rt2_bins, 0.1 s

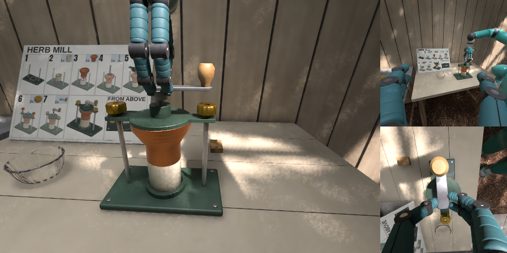R 429 -113 199, -1 0 -100, -86 52 1, 17, tips 0 -18 145, 12 15 146, -12 17 147. L 247 440 376, 68 -72 -11, -73 -69 0, 126, tips 0 75 145, 12 -74 147, -12 -74 147. Base. Head -26 23. Camera 191 -41 233, 83 -41 -39, -44 -90 0

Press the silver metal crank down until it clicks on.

0 128 128 128 128 128 128 253 128 129 127 128 127 127 128 127 127 128 128 128 128 128 128 0 128 128 128 128 128 128 128 128 128 128 128 128 128 128
